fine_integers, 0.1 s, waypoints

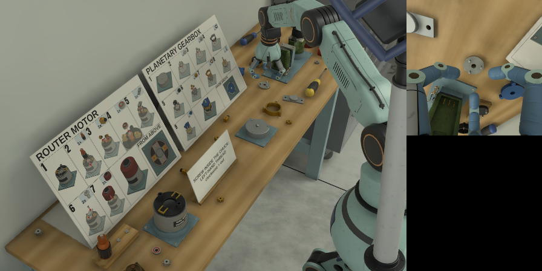R 505 -436 53, 4 -7 -100, 100 -2 4, 50, tips 0 -33 134, 28 16 134, -29 17 134. Base. Camera -99 986 1086, 40 -64 -66, -85 -52 0
50510,-43611,5325,21929,21364,-322,4963,0,-3286,13372,2805,1641,13377,-2856,1670,13375,0,0,0

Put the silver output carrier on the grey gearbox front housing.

50538,-43779,4688,21934,21146,-435,4972,0,-3240,13396,2849,1688,13358,-2867,1688,13371,-44,-9,0
